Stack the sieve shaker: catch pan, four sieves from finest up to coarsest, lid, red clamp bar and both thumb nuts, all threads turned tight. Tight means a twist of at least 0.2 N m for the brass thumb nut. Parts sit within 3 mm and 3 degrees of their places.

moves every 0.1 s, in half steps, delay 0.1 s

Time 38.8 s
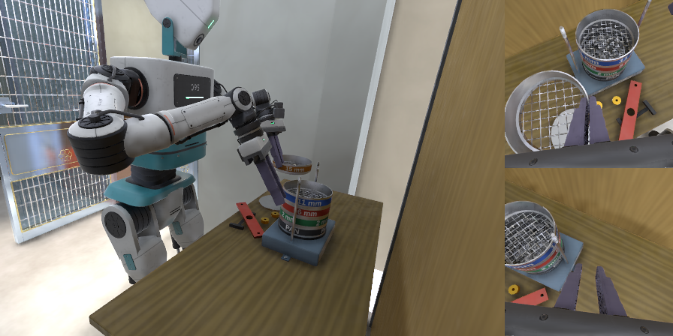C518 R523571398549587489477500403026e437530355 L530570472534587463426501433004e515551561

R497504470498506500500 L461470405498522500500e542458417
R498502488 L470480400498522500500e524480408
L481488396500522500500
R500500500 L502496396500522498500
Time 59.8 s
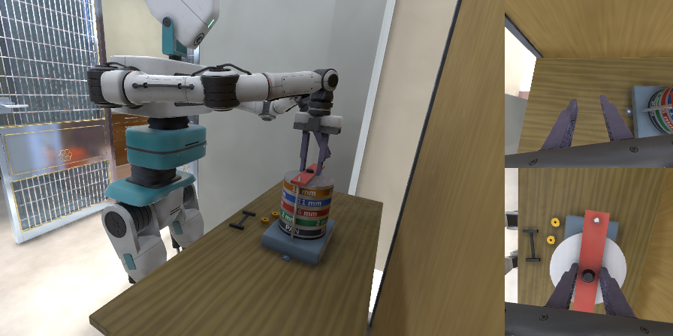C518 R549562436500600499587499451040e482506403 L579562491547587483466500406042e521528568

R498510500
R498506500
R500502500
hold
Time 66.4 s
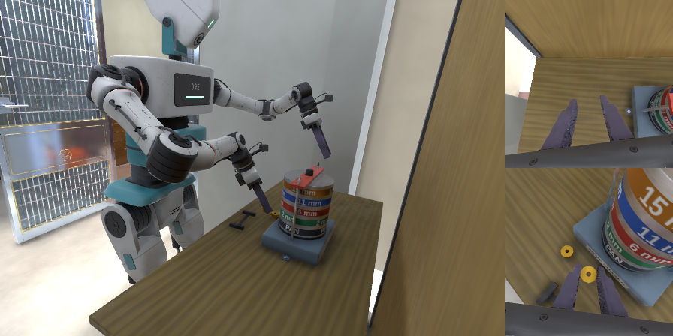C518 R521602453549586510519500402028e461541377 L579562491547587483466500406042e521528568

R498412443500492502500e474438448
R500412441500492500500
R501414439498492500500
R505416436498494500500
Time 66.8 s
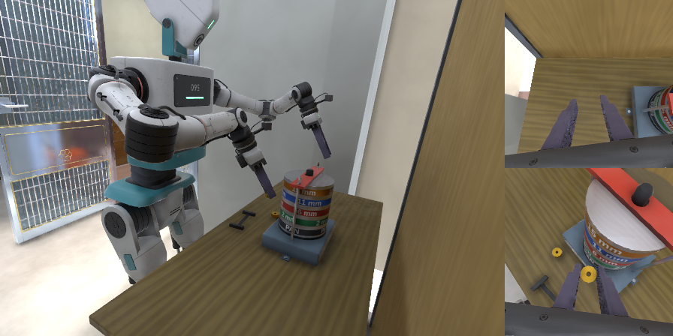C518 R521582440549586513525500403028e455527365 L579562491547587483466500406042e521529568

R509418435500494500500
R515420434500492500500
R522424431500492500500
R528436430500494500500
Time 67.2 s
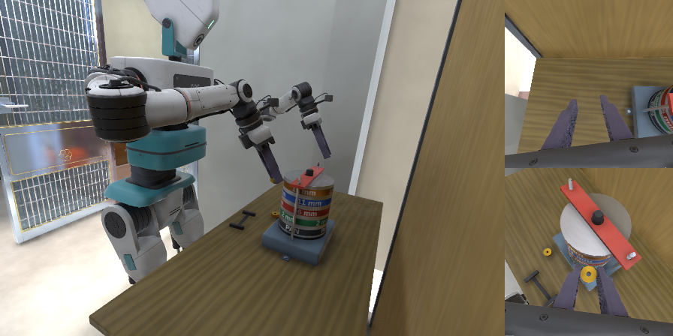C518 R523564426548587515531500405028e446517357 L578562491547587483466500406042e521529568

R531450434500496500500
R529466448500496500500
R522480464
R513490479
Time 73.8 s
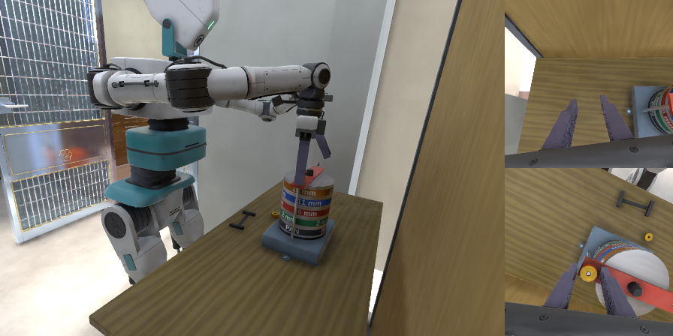C518 R536561413500600500515500599042e470505379 L579562491547587483466500406042e521529568

R500500500500462500500
hold
hold
R500500500500502500460
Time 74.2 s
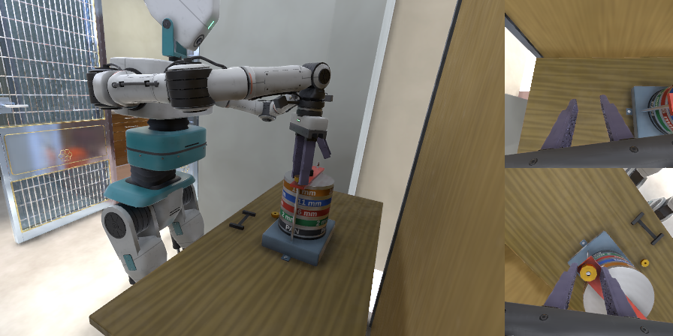C518 R536561413500600500480500598042e470505379 L579562491547587483466500406042e521529568

R500500500500500500460
R500500500500500500460
hold
R500500500500500500460
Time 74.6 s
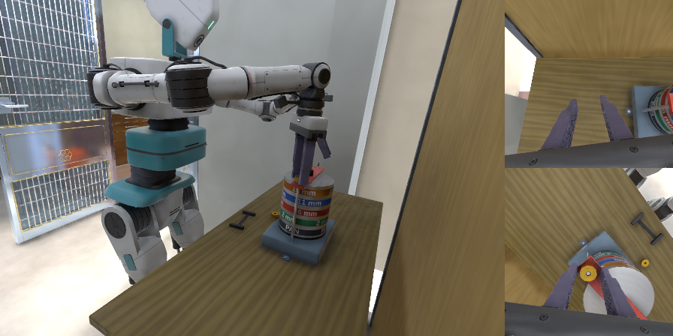C518 R536561413500600500480500598041e470505379 L579562491547587483466500406042e521529568

hold
R500500500500508500500
R500500500500544500500
R500500500500584500500
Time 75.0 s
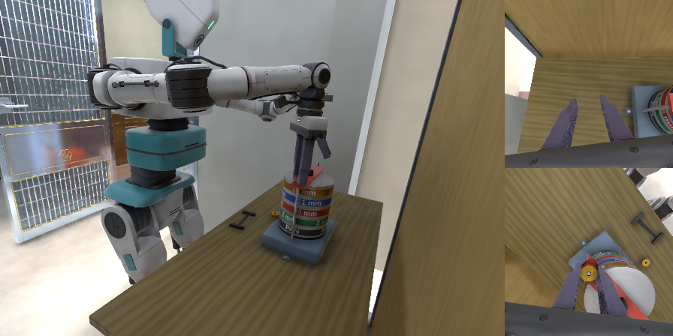C518 R536561413500600500482500598028e470505379 L579562491547587483466500406042e521529568

R500500500500604500500
R500500500500608500500
R500500500500608500500
R500500500500606500500
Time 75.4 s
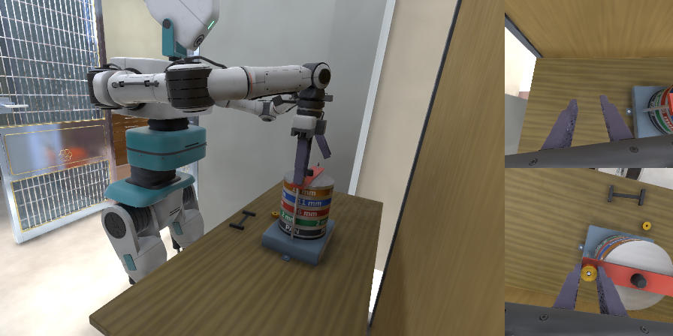C518 R536561413500600500551500586028e470505379 L579562491547587483466500406042e521529568

R500500500500606500500
R500500500500608500500
R500500500500608500500
R500500500498606500500
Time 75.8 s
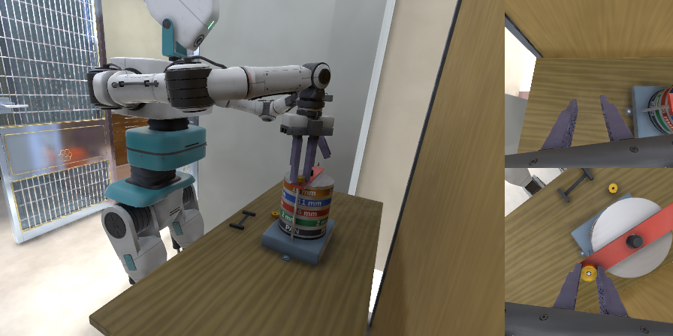C518 R536561413500600500597500523028e470505379 L579562491547587483466500406042e521529568

R500500500498606500500
R500500500500608500500
R500500500500608500500
R500500500498606500500
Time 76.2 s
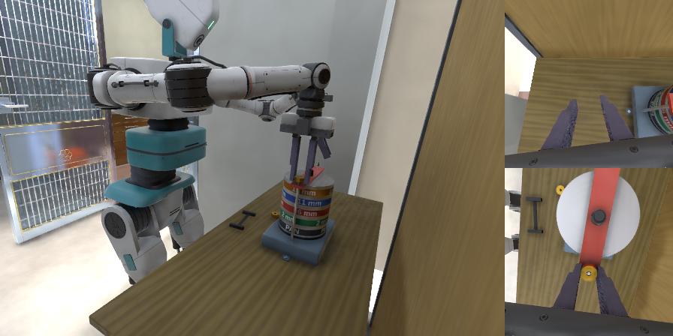C518 R536561413500600500584500445028e470505379 L579562491547587483466500406042e521529568

R500500502500606500500
R500500500500608500500
R500500500500608500500
R500500500500606500500
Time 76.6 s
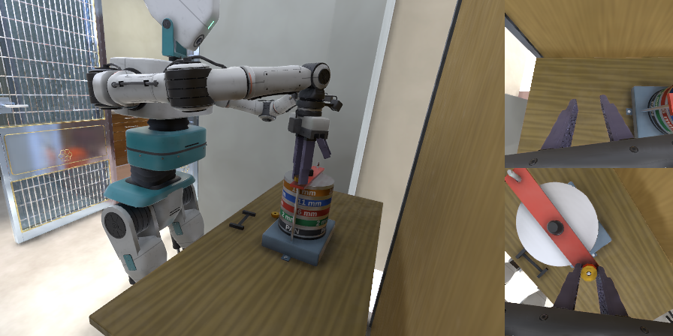C518 R536561413500600500518500402028e470505379 L579562491547587483466500406042e521529568

R500500500500606500500
R500500500500608500500
R500500500500608500500
R500500500500608500500
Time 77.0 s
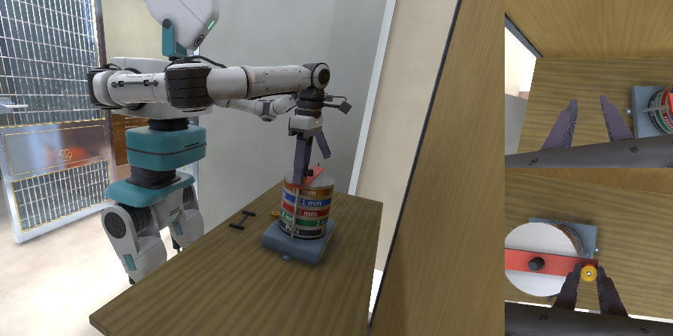C518 R536561413500600500441500419028e470505379 L579562491547587483466500406042e521529568

R500500500500606500500
R500500500500606500500
R500500500500608500500
R500500500500608500500
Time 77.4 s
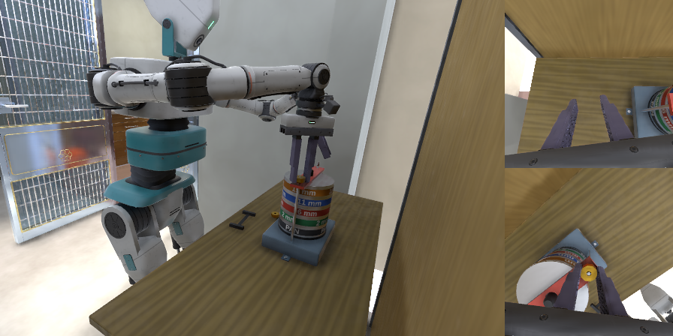C518 R536562413500600500401500486028e470505379 L579562491547587483466500406042e521529568

R500500500500606500500
R500500500500600500500
R500500500500562500500e500494500
R500500500500522500500
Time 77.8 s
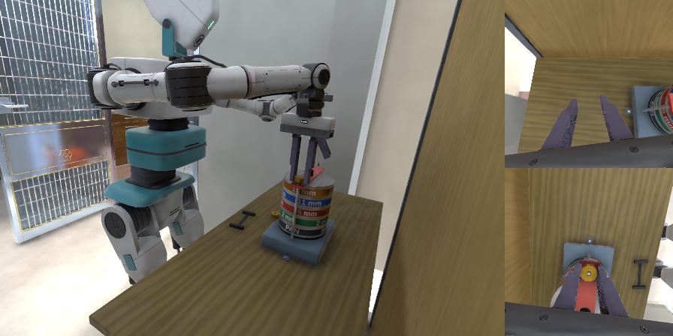C518 R536562413500600500421500561028e470505379 L579562491547587483466500406042e521529568

hold
hold
R500500500500500500510
hold
hold
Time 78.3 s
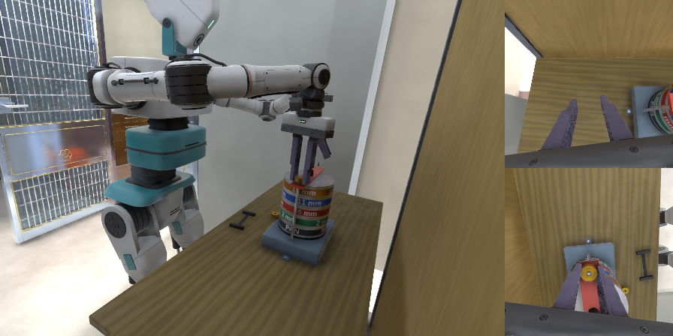C518 R536562413500600500427500568028e470504379 L579562491547587483466500406042e521529568

hold
R500500500500492500500
R500500500500454500500
R500500500500416500500
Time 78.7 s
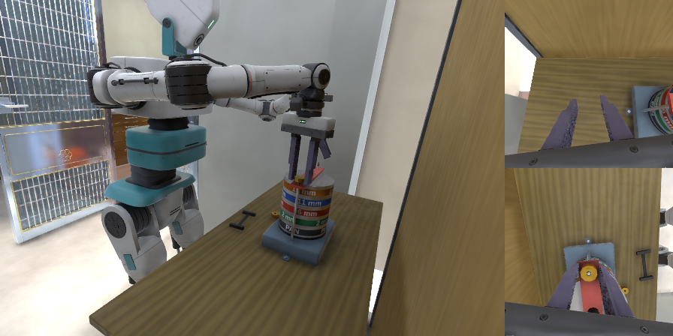C518 R536562413500600500425500567038e470504379 L579562491547587483466500406042e521529568

R500500500500398500500
R500500500500394500500
R500500500500392500500
R500500500500392500500
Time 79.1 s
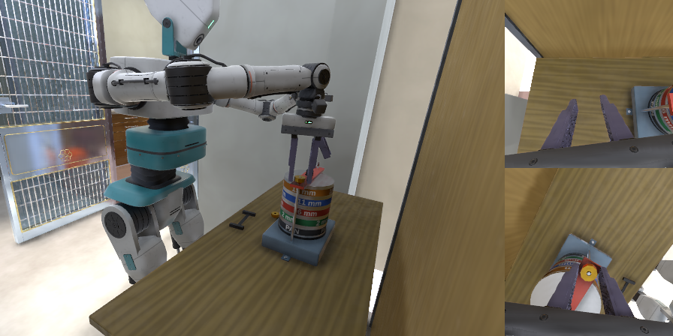C518 R536562413500600500400500502038e470504379 L579562491547587483466500406042e521529568

R500500500500394500500
R500500502500394500500
R500500502500392500500
R500500500500392500500
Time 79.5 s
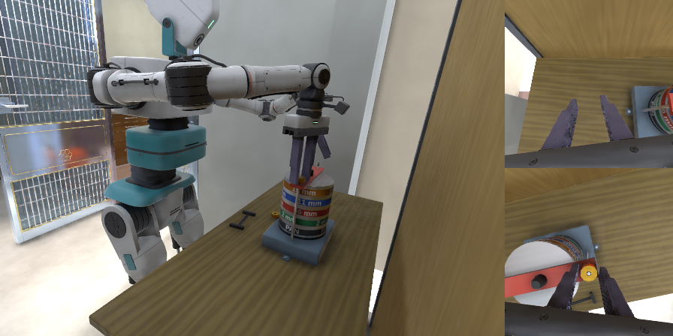C518 R536562413500600500429500429038e470504379 L579562491547587483466500406042e521529568

R500500500500394500500
R500500500500394500500
R500500500500394500500
R500500500500392500500
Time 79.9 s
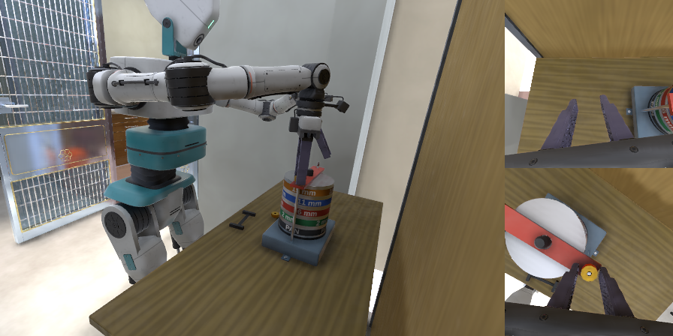C518 R536561413500600500503500400038e470505379 L579562491547587483466500406042e521529568

R500500500500392500500
R500500500500394500500
R500500500500394500500
R500502498500394500500
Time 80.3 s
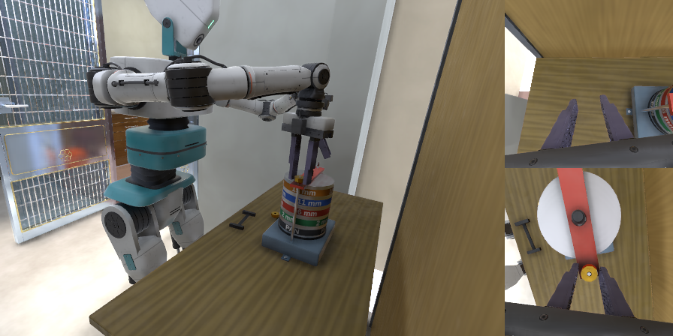C518 R536561413500600500574500433038e470505379 L579562491547587483466500406042e521529568

R500502498500394502500
R500500500500392502500
R500498502500392500500
R500500500500394500500
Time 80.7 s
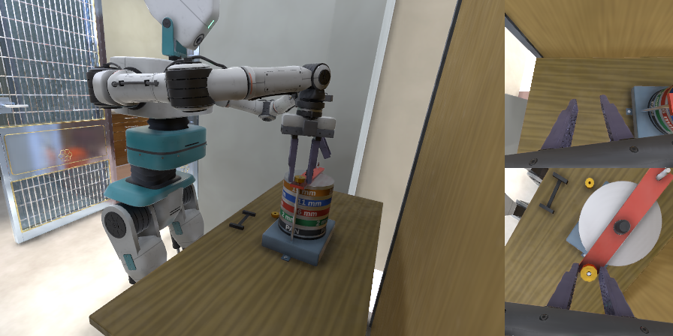C518 R536562413500600500600500507038e470505379 L579562491547587483466500406042e521529568

R500500500500394500500
R500500500500394500500
R500500500500392500500
R500500500500392500500
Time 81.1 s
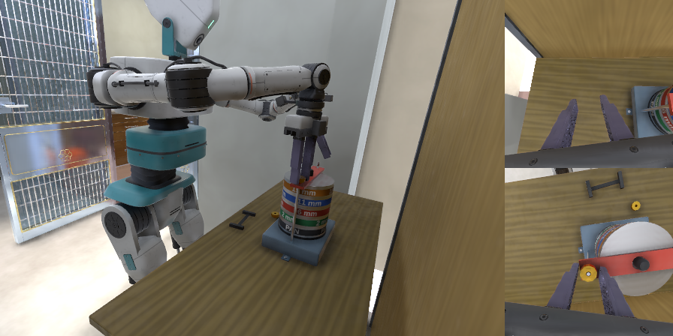C518 R536562413500600500564500577038e470505379 L579562491547587483466500406042e521529568

R500500500500394500500
R500500500500402500500
R500500500500438500500
R500500500500478500500
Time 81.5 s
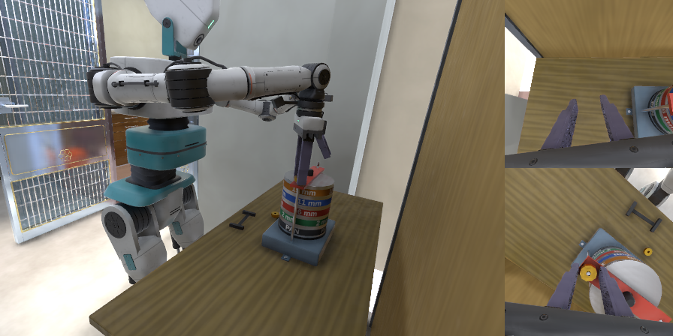C518 R536562413500600500491500600038e470505379 L579562491547587483466500406042e521529568

hold
hold
R500500500500500500462
hold
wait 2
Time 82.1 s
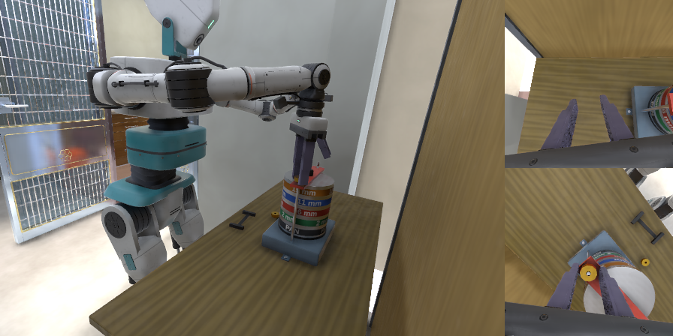C518 R536562413500600500481500598038e470505379 L579562491547587483466500406042e521529568

hold
hold
R500500500500524500500
R500500500500566500500
R500500500500596500500
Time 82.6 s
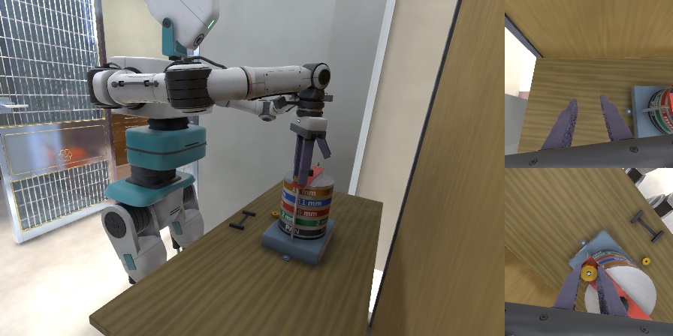C518 R536562413500600500488500599028e470505379 L579562491547587483466500406042e521529568

R500500500500606500500
R500500500500608500500
R500500502500608500500
R500500502500606500500
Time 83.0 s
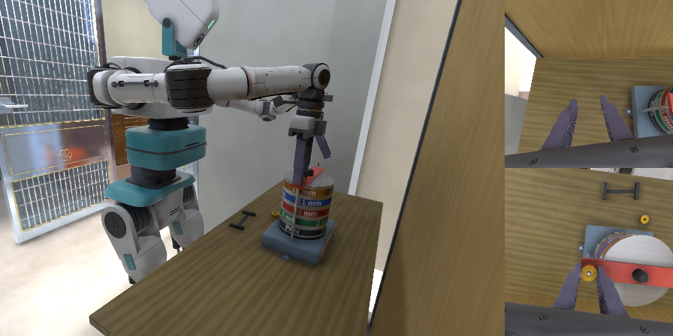C518 R536562413500600500560500580028e470505379 L579562491547587483466500406042e521529568

R500500502500606500500
R500500502500606500500
R500500502500606500500
R500500502500608500500
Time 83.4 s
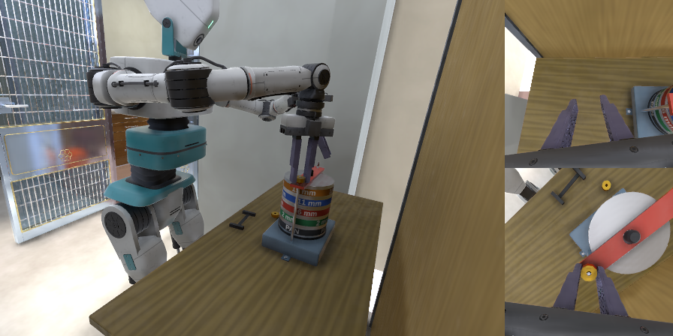C518 R536562413500600500599500513028e470505379 L579562491547587483466500406042e521529568

R500500502500608500500
R500500502500606500500
R500500502500606500500
R500500502500606500500
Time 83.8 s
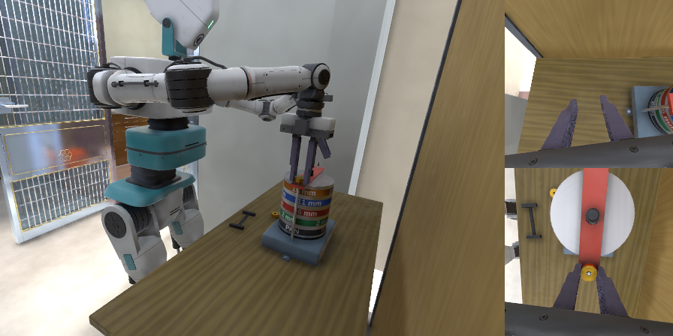C518 R536562413500600500578500437028e470505379 L579562491547587483466500406042e521529568

R500500502500606500500
R500500502500608500500
R500500502500608500500
R500500502500606500500
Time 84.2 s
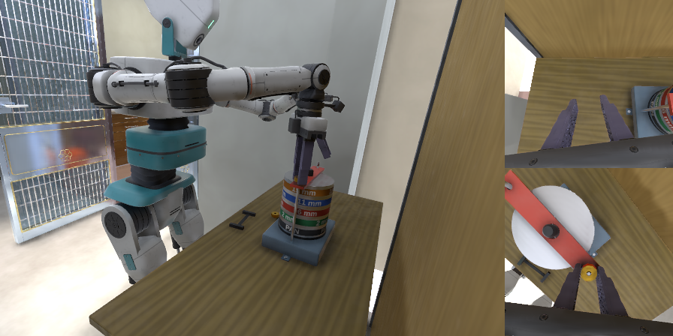C518 R536562413500600500508500400028e470505379 L579562491547587483466500406042e521529568

R500500500500606500500
R500500500500608500500
R500500500500608500500
R500500500500606500500
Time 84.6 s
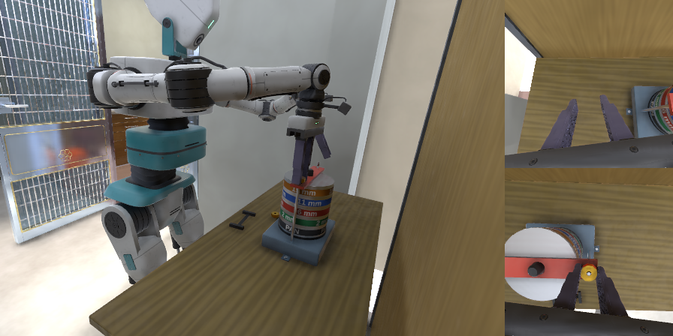C518 R536562413500600500434500425028e470505379 L579562491547587483466500406042e521529568

R500500500500606500500e500494500
R500500500500608500500
R500500500500608500500
R500500500500606500500
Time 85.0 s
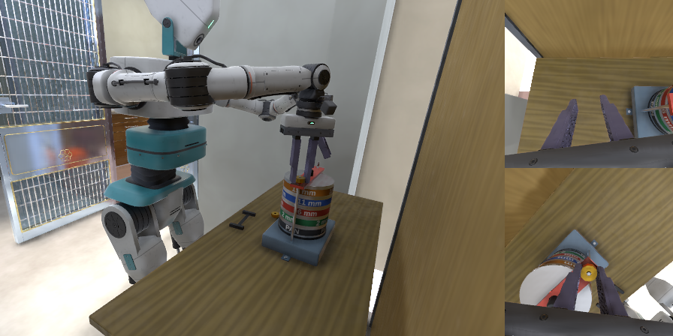C518 R536562413500600500400500496028e470505379 L579562491547587483466500406042e521529568

R500500500500606500500
R500500500500582500500
R500500500500540500500
hold
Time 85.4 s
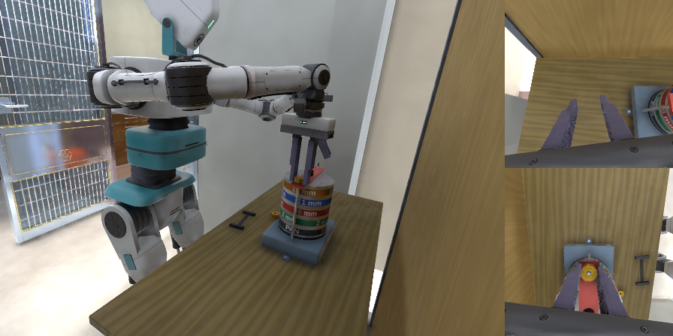C518 R536562413500600500423500564028e470504379 L579562491547587483466500406042e521529568

hold
R500500500500500500510
hold
hold
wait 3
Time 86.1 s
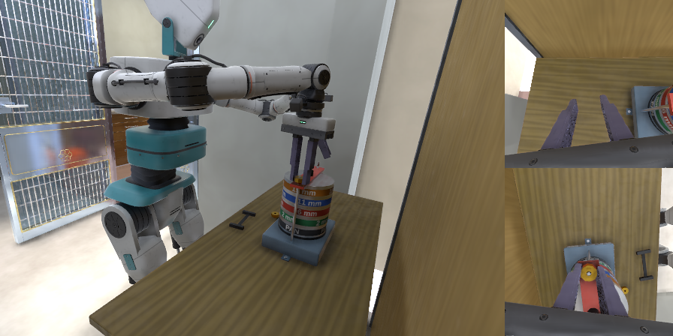C518 R536562413500600500426500568028e470504379 L579562491547587483466500406042e521529568

hold
hold
R500500500500492500500
R500500500500456500500
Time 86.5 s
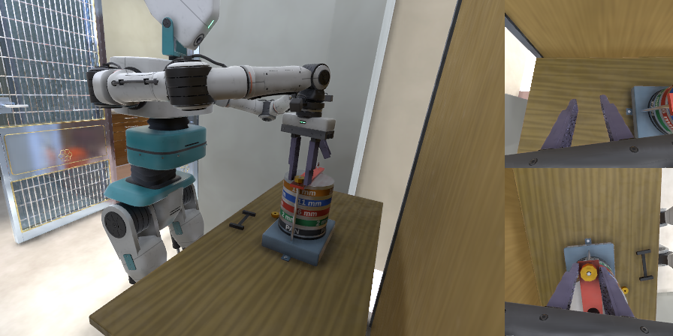C518 R536562413500600500426500567038e470504379 L579562491547587483466500406042e521529568

R500500500500416500500
R500500500500396500500
R500500500500394500500
R500500500500394500500
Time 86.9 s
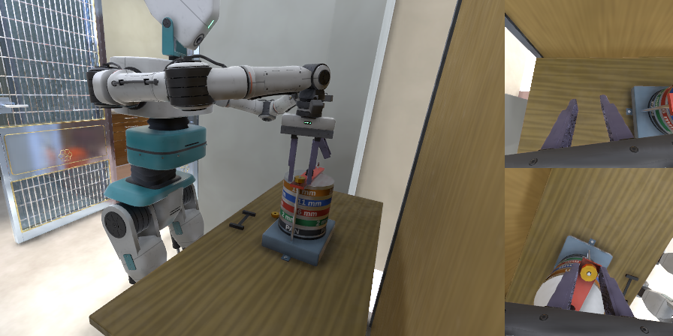C518 R536562413500600500401500511038e470505379 L579562491547587483466500406042e521529568

R500500500500392500500
R500500500500392500500
R500500500500394500500
R500500500500394500500
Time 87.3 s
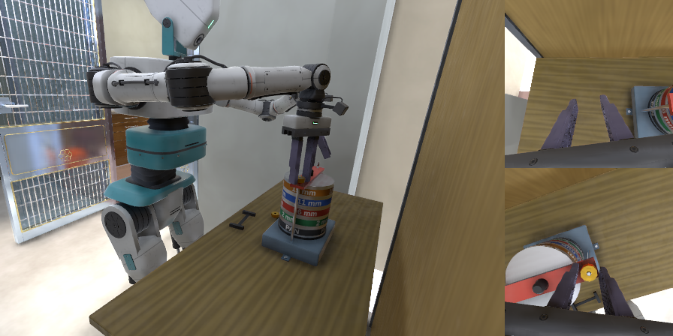C518 R536562413500600500423500436038e470505379 L579562491547587483466500406042e521529568

R500500500500394500500
R500500500500392500500
R500500500500392500500
R500500500500394500500
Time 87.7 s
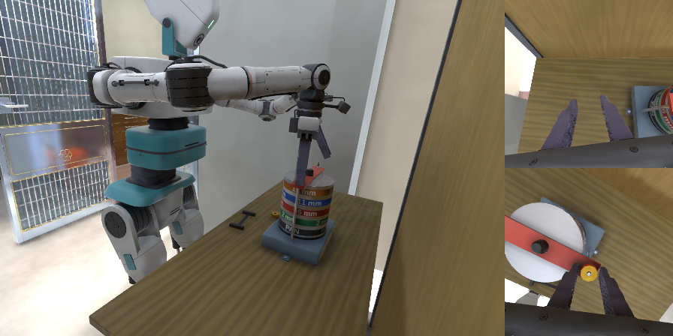C518 R536562413500600500493500400038e470505379 L579562491547587483466500406042e521529568

R500500500500394500500
R500500500500394500500
R500500500500392500500
R500500500500392500500
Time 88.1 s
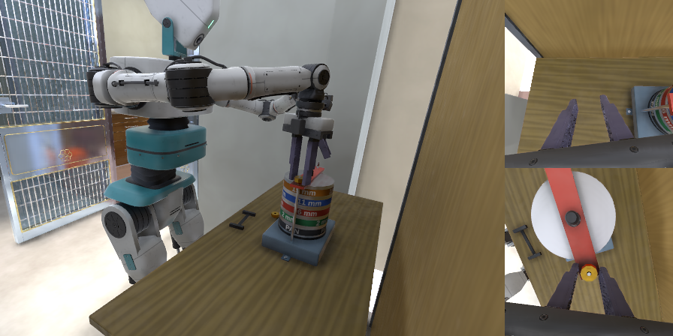C518 R536562413500600499567499426038e470505379 L579562491547587483466500406042e521529568

R500500500500394502500
R500500500500394502500
R500500502500394500500
R500500500500394500500
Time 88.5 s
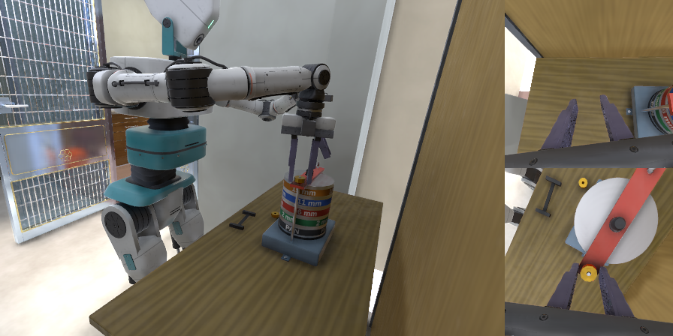C518 R536562413500600500600500497038e470505379 L579562491547587483466500406042e521529568

R500500500500392500500
R500500500500392502500
R500500500500394502500
R500500500500394500500
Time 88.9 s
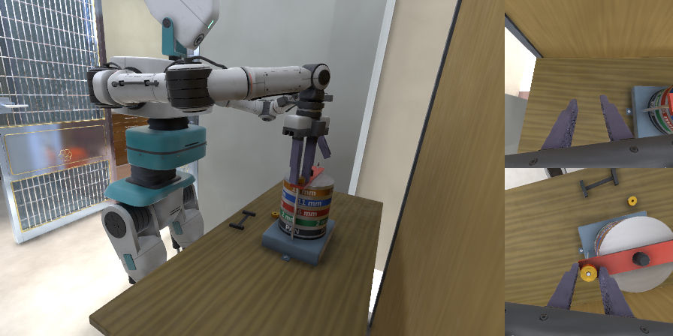C518 R536562413500600500571500571038e470505379 L579562491547587483466500406042e521529568

R500500500500392500500
R500500500500392500500
R500500500500402500500
R500500500500438500500
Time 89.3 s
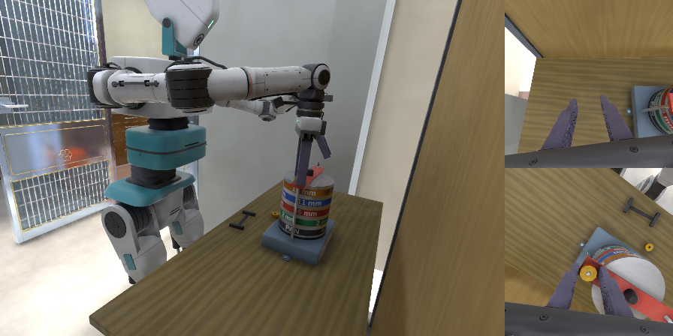C518 R536562413500600500498500600038e470505379 L579562491547587483466500406042e521529568

hold
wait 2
R500500500500500500462
hold
hold
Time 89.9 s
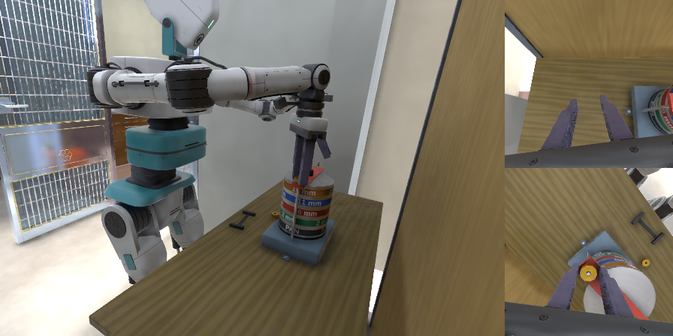C518 R536562413500600500480500598038e470505379 L579562491547587483466500406042e521529568

hold
hold
hold
R500500500500524500500
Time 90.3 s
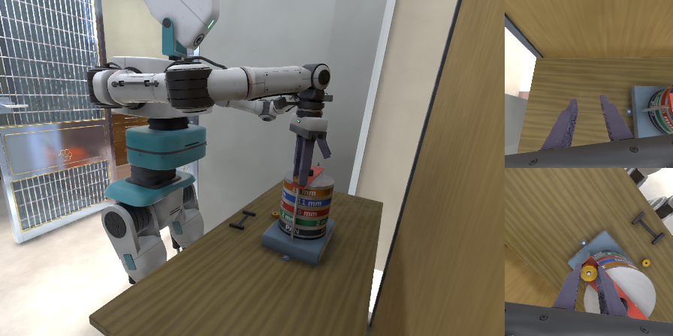C518 R536562413500600500480500598028e470505379 L579562491547587483466500406042e521529568

R500500500500566500500
R500500500500596500500
R500500500500606500500
R500500500500608500500
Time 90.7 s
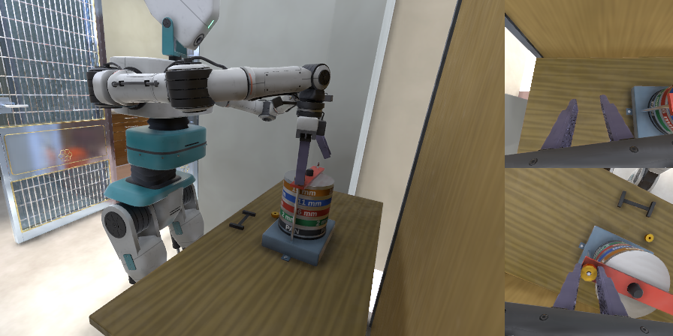C518 R536562413500600500532500595028e470505379 L579562491547587483466500406042e521529568

R500500502500608500500
R500500502500606500500
R500500502500606500500
R500500502500608500500
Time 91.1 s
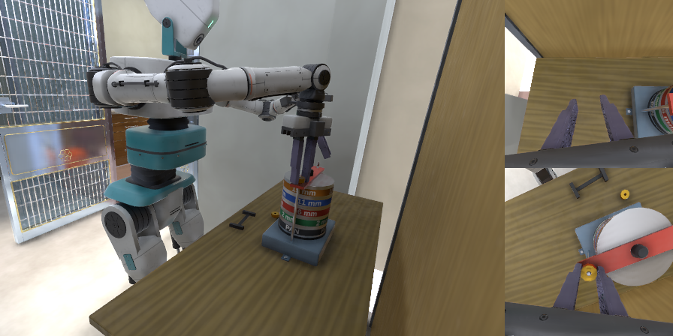C518 R536562413500600500591500542028e470505379 L579562491547587483466500406042e521529568

R500500502500608500500
R500500502500606500500
R500500502500606500500
R500500502500606500500
